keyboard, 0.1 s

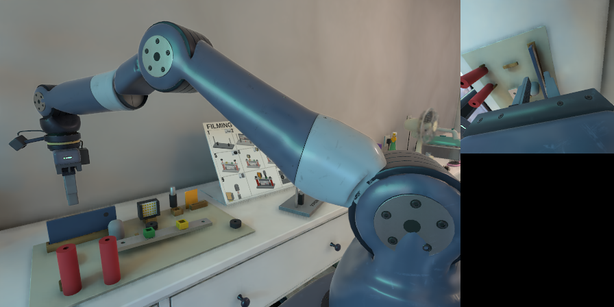R -379 224 571, -1 100 1, -59 -1 81, 30. Base. Camera 1263, 0 21 98, 100 1 0

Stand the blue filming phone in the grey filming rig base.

> d5 f4 w4
